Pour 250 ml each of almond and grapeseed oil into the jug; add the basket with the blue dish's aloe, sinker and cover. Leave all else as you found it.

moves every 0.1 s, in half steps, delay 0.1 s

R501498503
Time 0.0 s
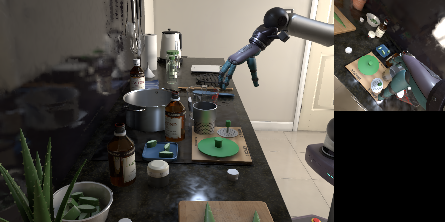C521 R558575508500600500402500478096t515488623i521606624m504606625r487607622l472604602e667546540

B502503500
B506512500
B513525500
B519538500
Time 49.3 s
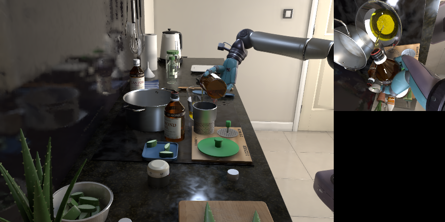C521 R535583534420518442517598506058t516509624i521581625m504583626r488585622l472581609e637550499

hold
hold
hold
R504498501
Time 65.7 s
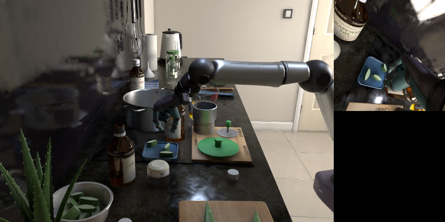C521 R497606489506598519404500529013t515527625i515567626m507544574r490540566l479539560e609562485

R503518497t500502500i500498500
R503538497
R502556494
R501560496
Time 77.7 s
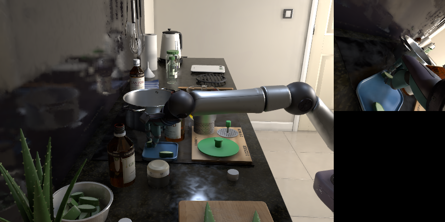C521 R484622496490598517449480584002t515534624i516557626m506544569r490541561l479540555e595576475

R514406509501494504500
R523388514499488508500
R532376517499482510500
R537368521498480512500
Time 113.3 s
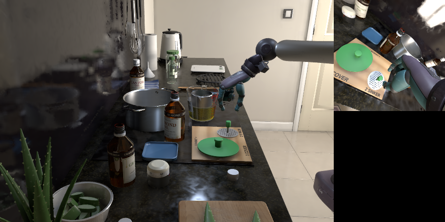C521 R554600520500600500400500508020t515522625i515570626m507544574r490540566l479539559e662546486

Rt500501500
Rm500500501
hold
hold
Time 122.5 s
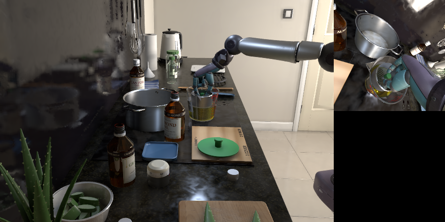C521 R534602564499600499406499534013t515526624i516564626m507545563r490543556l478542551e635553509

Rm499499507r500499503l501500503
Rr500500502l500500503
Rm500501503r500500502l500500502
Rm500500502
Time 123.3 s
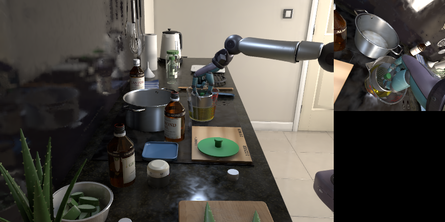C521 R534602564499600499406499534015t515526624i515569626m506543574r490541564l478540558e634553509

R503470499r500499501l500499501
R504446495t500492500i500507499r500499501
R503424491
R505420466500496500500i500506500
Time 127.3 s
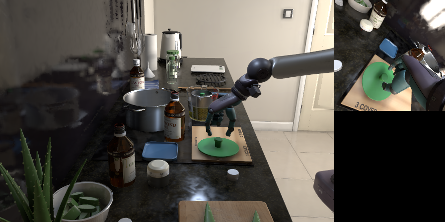C521 R540611489500600500400500509027t515518624i515576626m506543574r490540566l478539560e655546489

R501528503
R502520501
R502510501
hold
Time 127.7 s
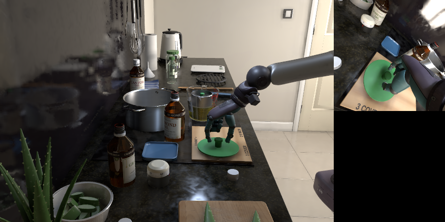C521 R540617489500600500400500509027t515518624i515576626m506543574r490540566l478539560e654546489

Rt500505500i500494500
hold
Rt500505500i500494500
Rt500504500i500494500
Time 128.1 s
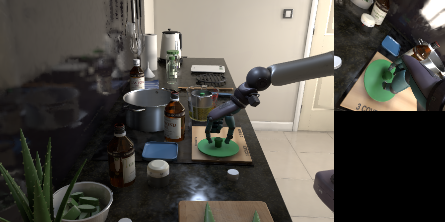C521 R540617489500600500400500509022t515521624i515572626m506543574r490540566l478539560e654546489

Rt500504500i500494500
Ri500494500
Rt500504500i500494500
Rt499504500i500493500
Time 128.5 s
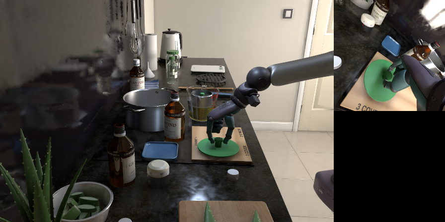C521 R540617489500600500400500509014t516525624i515566626m506543574r490540566l478539560e654546489

Rt500502500i500495499
Rt500509498i501490497m500500498r500500498l500500498
Rt502516495i503485494m500500497r500500497l501500497
Rt502518495i503484494
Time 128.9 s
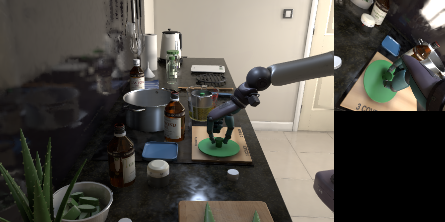C521 R540617489500600500400500509012t515525625i515562626m506543574r490540565l478539559e654546489

Rt502519494i503483494m500500497r500500497l501501497
Rt501518495m500500497r500500497
Rm500500497l501501498
Rm500500497r500500497l500500498
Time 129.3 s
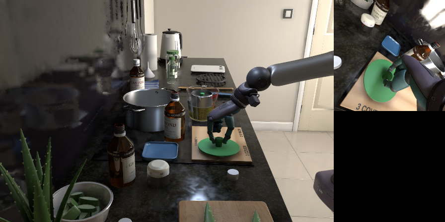C521 R540617489500600500400500509010t515528624i516561625m506543570r490540562l479540556e654546489

hold
Rt503518495m500500497r500501497l500500498
hold
Rm500500497l500501498
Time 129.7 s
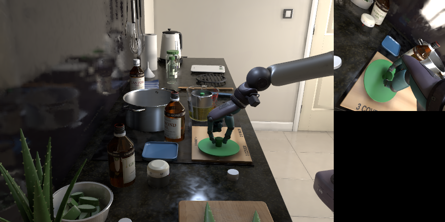C521 R540617489500600500400500509010t515528624i516561625m506543567r490540559l479540553e654546489

hold
R502488501m500501498r499501499
R502468501
R501442511m500501499l500501499
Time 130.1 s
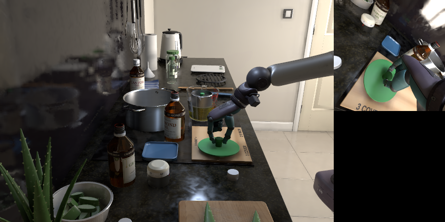C521 R540617489500600500400500509010t516528624i516561625m506544564r490541557l478541552e654546489

R500420525500504500500m500501499r500501499
R498404544500508500500
R494392559500512500500
R492390573500514500500
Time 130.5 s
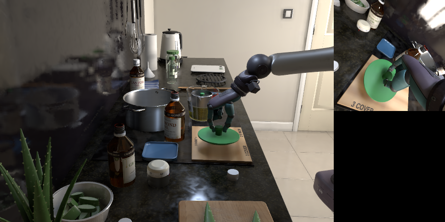C521 R540605492500600500401500510010t516528624i516561625m506545563r490542556l478542551e656546489

R489396587500516500500
R486412601500518500500
R484430615500522500500
R482454625500522500500
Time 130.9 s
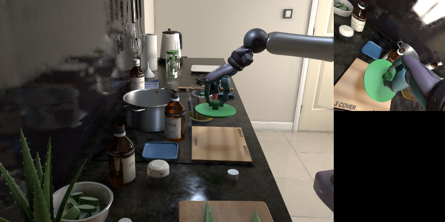C521 R538588506500600500402500519010t516528624i516561625m506545563r490542556l478542551e652546490

R484474632500524500500e452510536
R483490634500524500500
R483496636500526500500
R483496636500526500500
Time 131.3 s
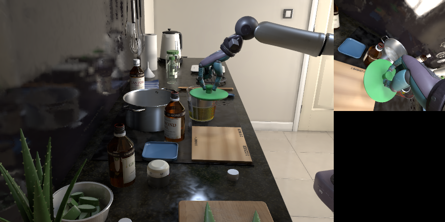C521 R534582527500600500405500532010t516528624i516561625m506545563r490542556l478542551e644548496

R483492636500526500500
R483484634502526501500
R482476631502526501500
R485470617502522501500
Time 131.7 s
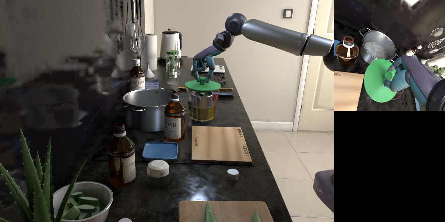C521 R531581550500600499411500546010t516528624i516561625m506545563r490542556l478542551e634552504

R489472593500518500500
R494478561500512500500
hold
R501494509
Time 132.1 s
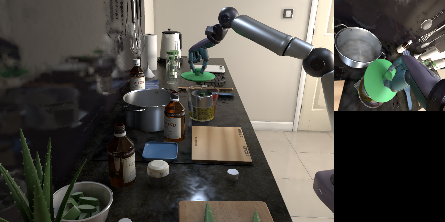C521 R528577568500600499417500556010t516528624i516561625m506545563r490542556l478542551e623558513

hold
hold
hold
hold
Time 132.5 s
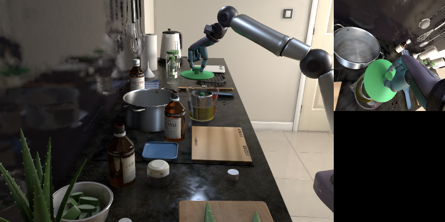C521 R528576569500600500418500557010t516528624i516561625m506545563r490542556l478542551e622559513

hold
Rt504518495i502484495r500501500
hold
R503496497
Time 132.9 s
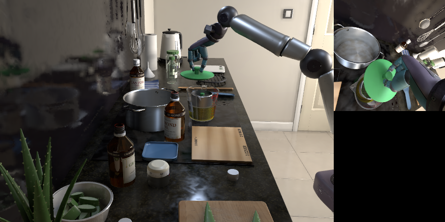C521 R528576569500600500418500557010t516528624i516562625m506545563r490542556l478542551e622559513

hold
Rt500517495i502483494
hold
hold
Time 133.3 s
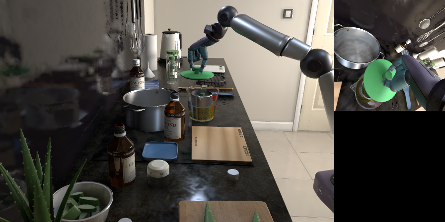C521 R528576569500600500418500557010t518528624i516562626m506545563r490543556l478542551e622559513

R510512495
R517526489
R525540483
R528544480500500500500
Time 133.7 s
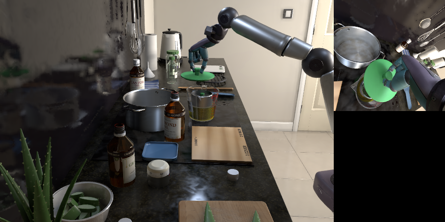C521 R529578568500600500418500557010t517528624i515562625m506545563r490543556l478542551e624557512

R525544481
R522540484501500498500
R516532491
R510526495
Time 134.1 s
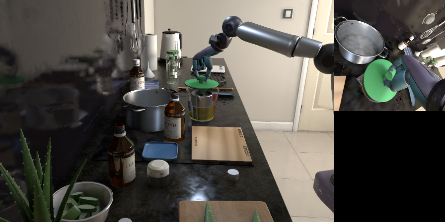C521 R533586565500600500418501557010t517528624i515562625m506545563r490543556l478542551e631553507

R505522498
R503518499t499517495
R503512499
Rt499513497i502487496
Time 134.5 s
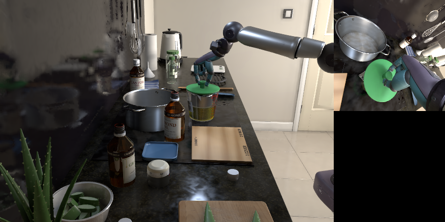C521 R534590565501600500418501557010t517528624i515562625m506545563r490543556l478542551e633553506

Rt501504499i501495499
Rt502499500i500501500
Rt502497500i500503500
Rt501496500i499505500
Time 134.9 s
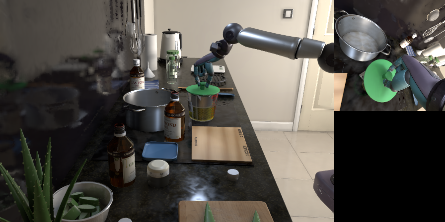C521 R534591565501600500418501557012t516527624i515563626m506545563r490543556l478542551e633553506

Rt500489500i500513499m500498503r500498503l500498504
Rt499491500m500499503r500497504l500499503
Rt498496500i500507500m500499508r500499505l501498506
Rm500499507r500499503
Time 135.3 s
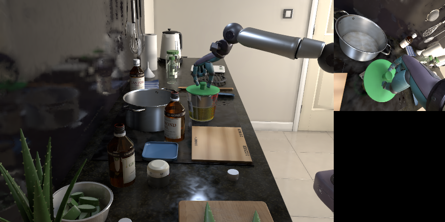C521 R534591565501600500418501557026t517518624i515574625m506544565r490541559l478540553e633553506

Rm500500507l500500503
Rm500500504r500500502l500500502
Rr500500502l500500502
hold
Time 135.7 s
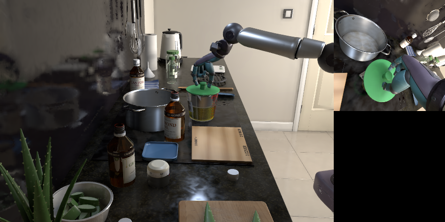C521 R534591565501600500418501557026t515518624i515575626m506543573r490540562l478540557e633553506

Rr500500502
Rr500500502l501500501
Rr500500502
hold
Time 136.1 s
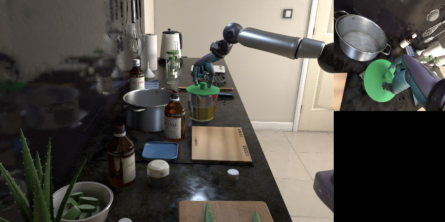C521 R534591565501600500418501557026t515518624i515575626m506543574r490540564l478539559e633553506

R502488501
R502472501
R507446498t500490500i500510500
R515422493
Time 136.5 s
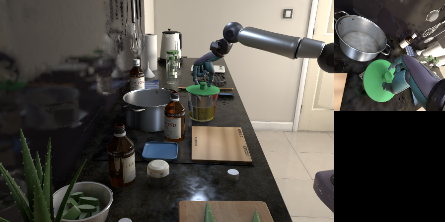C521 R534590565501600500418501557026t515518624i515575626m506543574r490540566l479539560e632553506

R536412483
R562420468
R585432455
R598440449
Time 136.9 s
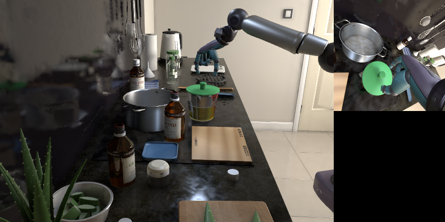C521 R538577562501600500418501557040t515509624i515585626m506543574r490540566l479539560e634552505

R590448455
R572460463
R546474476498500499500
hold
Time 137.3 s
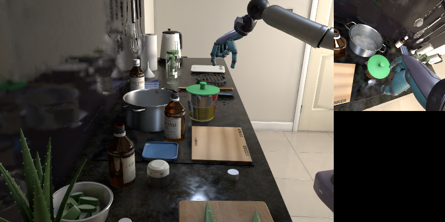C521 R553568555501600500418500557041t515508624i515585626m506543574r490540566l479539560e647548497

R510494495
hold
R502498501
hold
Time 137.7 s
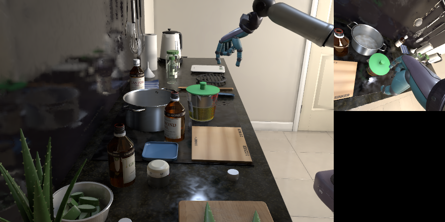C521 R556566553501600499418501557041t515508624i515585626m506543574r490540566l479539560e649547495

hold
hold
hold
hold
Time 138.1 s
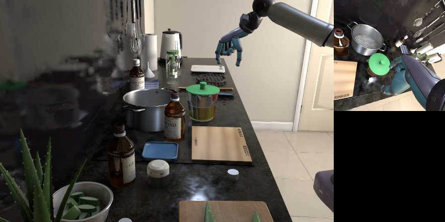C521 R556566553501600499418501557041t515508624i515585626m506543574r490540566l479539560e649547496

hold
hold
hold
hold
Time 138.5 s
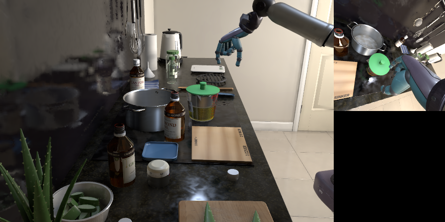C521 R556566553501600499418501557041t515508624i515585626m506543574r490540566l479539560e649547496

hold
hold
hold
hold
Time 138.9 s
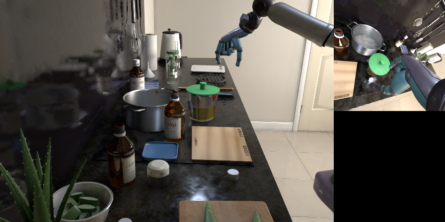C521 R556566553501600499418501557041t515508624i515585626m506543574r490540566l479539560e649547496

hold
hold
hold
hold
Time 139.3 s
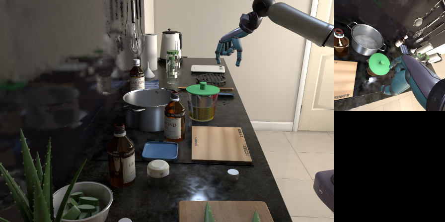C521 R556566553501600499418501557041t515508624i515585626m506543574r490540566l479539560e649547496

done
